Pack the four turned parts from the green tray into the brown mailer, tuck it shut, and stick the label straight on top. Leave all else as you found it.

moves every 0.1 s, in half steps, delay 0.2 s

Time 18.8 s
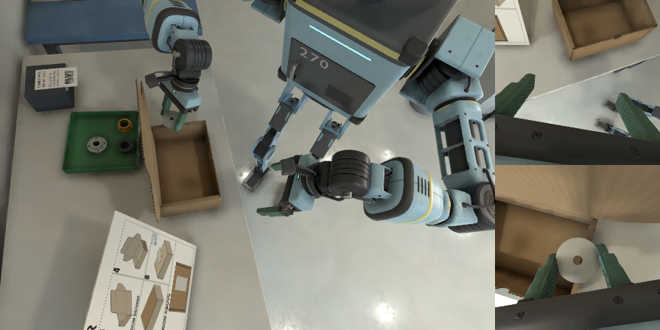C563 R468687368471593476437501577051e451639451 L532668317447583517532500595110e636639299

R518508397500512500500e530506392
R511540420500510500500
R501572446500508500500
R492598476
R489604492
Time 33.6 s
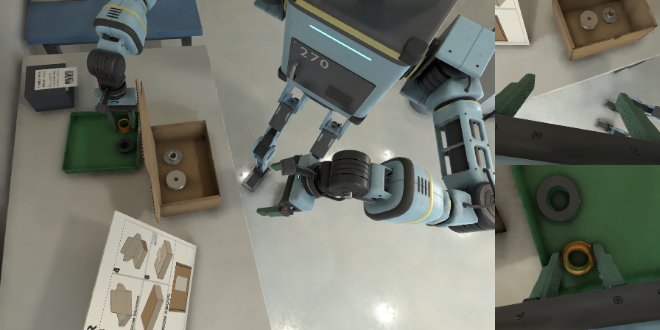C563 R430713381502598479401500488043e452643464 L532668317447583518532500595110e636639299

R500418500
R500422500500500500500
R500452500
hold
hold
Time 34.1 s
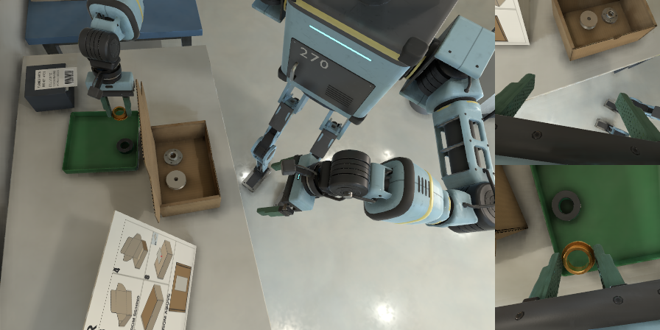C563 R430695381502598479401499488043e451637466 L532668317447583518532500595110e636639299

R498500499
R499496506500502500500
R501480541500514500500
R505464577503526499500
R536464582503534499500
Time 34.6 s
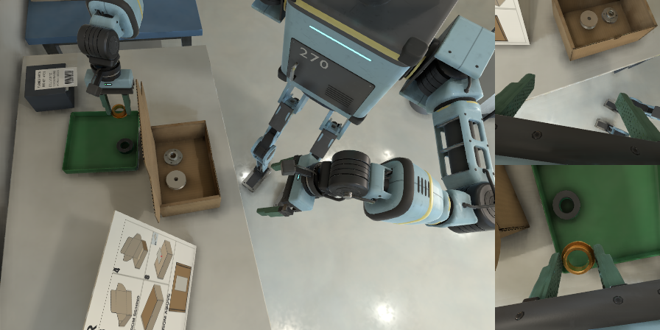C563 R430694383502598479400500490043e451637467 L532668317447583518532500595110e636639299

R570474564503536499500
R592486540503534499500
R602494517504534497500
R603498489504534497500
R597498463501536498500
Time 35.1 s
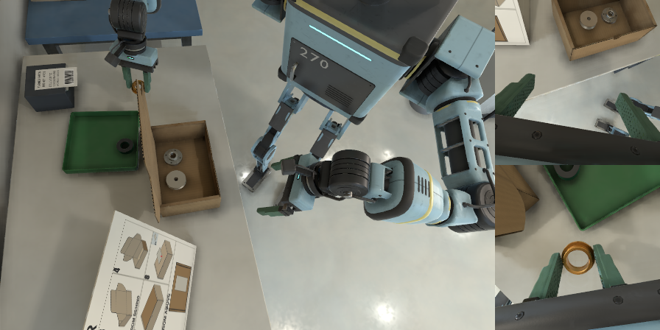C563 R445687399495598481402499522043e457631485 L532668317447583518532500595110e636639299

R581498436500534500500e473516422
R566498417500534500500e470516394
R555498405500532500500
R549500404498530499500
R547498403497530501500
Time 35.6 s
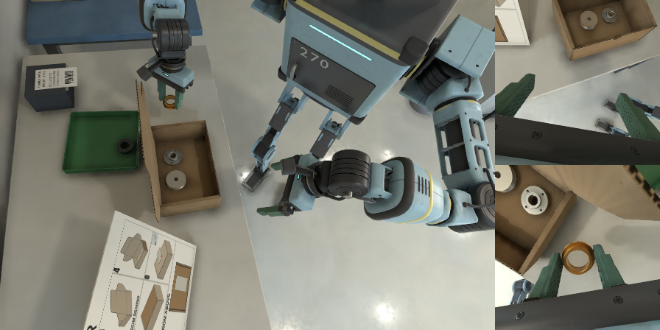C563 R467687385490598484414499552043e452634471 L532668317447583517532500595110e636639299

R547500403497530501500
R547500403499530502500
R547500403499530502500e525506380
R547500403497530501500e534502384
R544506408497528501500
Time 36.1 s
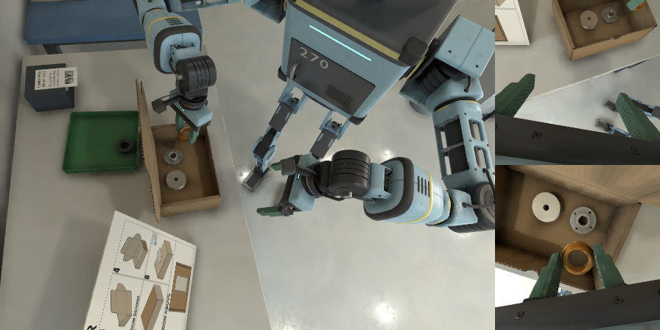C563 R480687358485598487432499574043e452640437 L532668317447583517532500595110e636639299

R530538430499522502500
R514574453500514500500
R499598477498506499500
R490600493e509544505
R490578502e505530507
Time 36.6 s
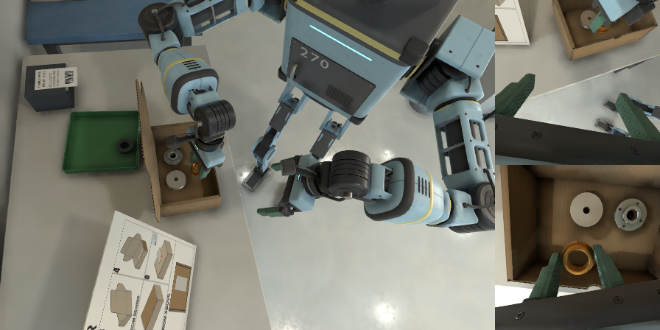C563 R489698339482598490449499586043e462645413 L532668317447583518532500595110e636639299

R496550503
R499522502
hold
R500500500
hold
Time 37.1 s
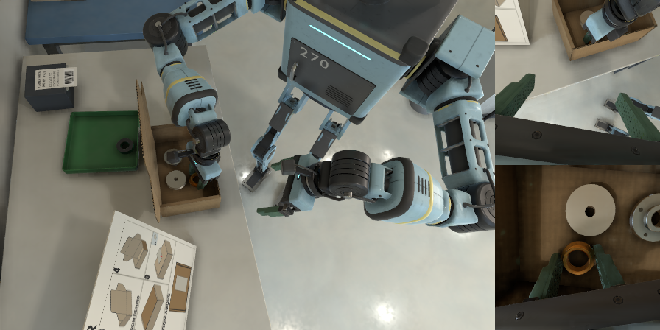C563 R487712339482598489449500586043e464652414 L532668317447583518532500595110e636639299

R500500500500502500514
R500500500500502500513
R500500500500500500500
hold
R499492502
R504454502
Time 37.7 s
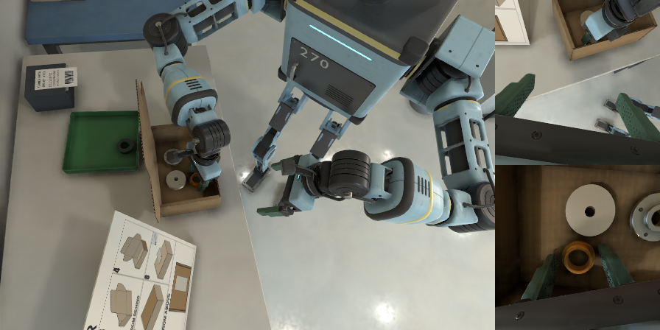C563 R487712339482598489449500586056e464652414 L532668317447583518532500595110e636639299

R508412502
R509390505500498500500e487448495
R505396516502494501500e485448503
R488428548503480499500e471464541
R471462580502466496500e460478585
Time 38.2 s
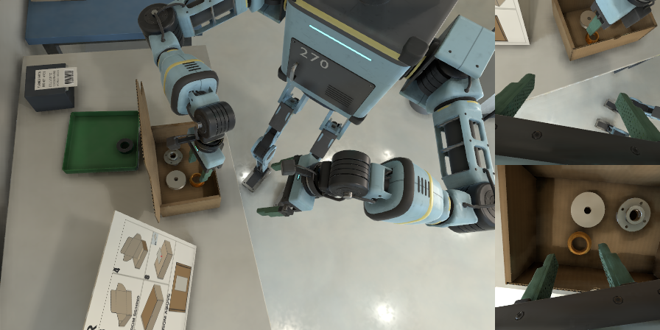C563 R489694340482598489448500586056e462645413 L532668317447583518532500595110e636639299

R462488598502460496500e457490611
R460498601502458496500e466490620
R459504603503458495500
R460502601503458495500
R461504604502456496500
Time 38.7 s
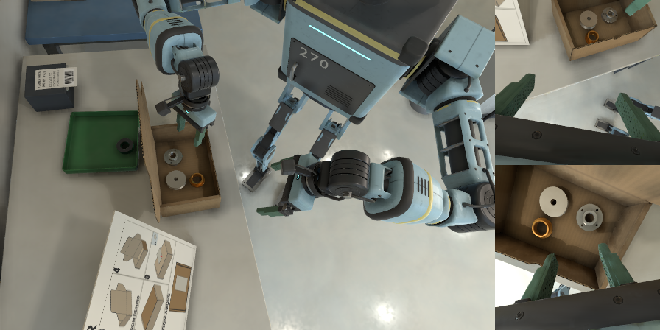C563 R480686363489598485423501564056e453639435 L532668317447583518532500595110e636639299

R461502604502456496503
R461502604502458496500
R458502600502458496500
R447502592502454496500
R436502579502450496500
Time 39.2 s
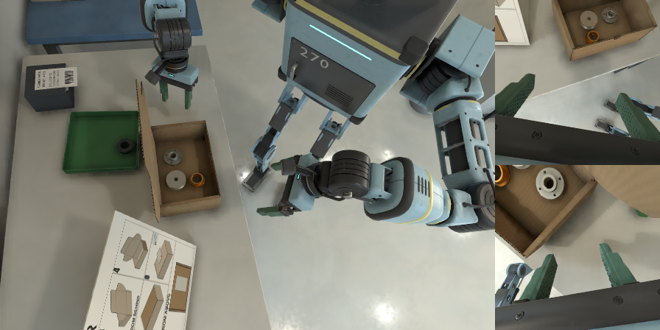C563 R469687391498599484404503529059e452635471 L532668317447583518532500595110e636639299

R419502555499450497500
R405502529496450498500
R398502505495452497500
R394502487495454497500
R398504471495454497500
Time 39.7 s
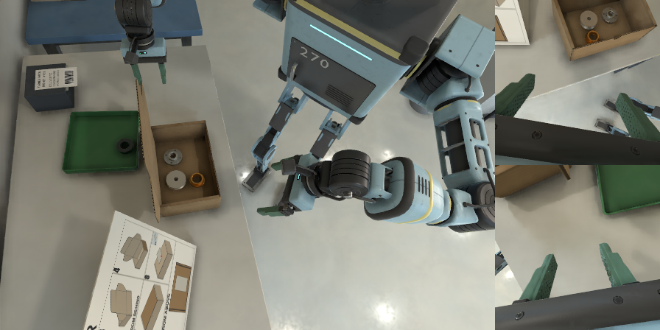C563 R448687406509598484402506484059e459629490 L532668317447583518532500595110e636639299

R409508459492452498500e473518427
R431510439489450499500e473516414
R454512419491450500500
R483514403491452500500
R505516392488454501500
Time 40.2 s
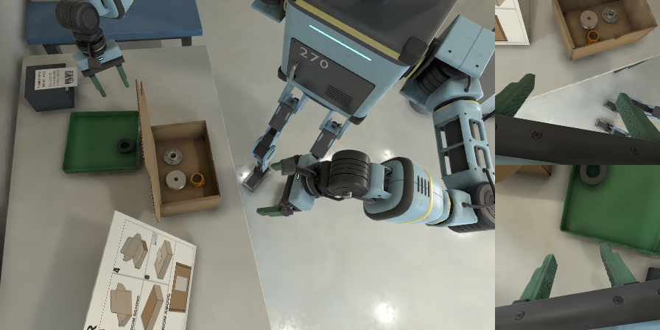C563 R425689395520597483419506442059e453634473 L532668317447583517532500595110e636639299

R516518389488456501500
R518518397489462499500
R514510435494476499500
R506502476
hold
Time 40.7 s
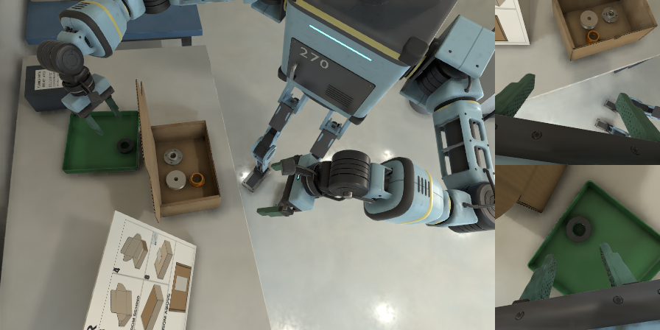C563 R426693370528595483445501416059e451640444 L532668317447583517532500595110e636639299

hold
R521530491499490502500
R540558480499478502500e504520488
R536574483500480500500e507524483
R522572489498488499500
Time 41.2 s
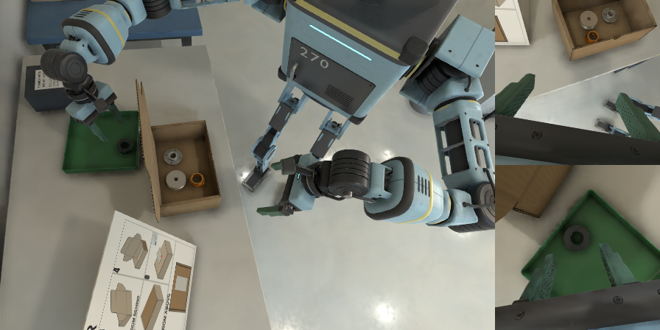C563 R428695366528595484451500413059e452641441 L532668317447583517532500595110e636639299

R512560495
R504542500499498502500
R500518500
hold
R500500500
